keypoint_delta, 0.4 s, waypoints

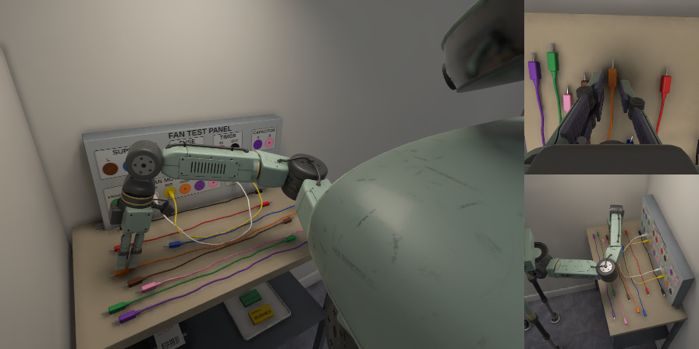R -286 479 472, -24 96 -16, -55 0 83, 22. Base. Camera 529, 3 46 89, 100 -7 0

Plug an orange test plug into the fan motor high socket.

R500525501498501500499501501 B500500500
